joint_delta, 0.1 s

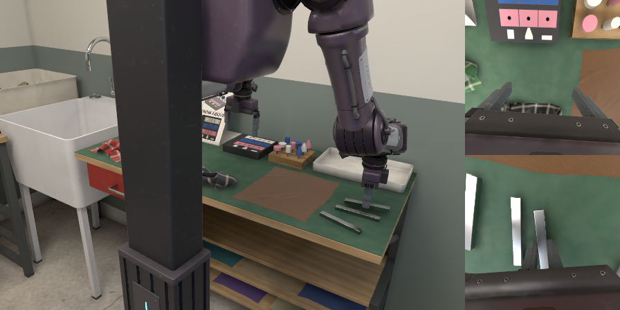R joints 15 11 -5 61 -41 -71 -61, 497 -243 845, 0 0 -100, 97 23 0, 16. L joints 15 1 3 80 0 -95 -3, 530 247 961, 0 0 -100, 0 -100 0, 110. Torso joints 945. Base. Camera -565 -488 1404, 76 53 -38, 58 -81 2

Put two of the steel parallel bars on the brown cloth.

R473488510535516483540486 B500500500
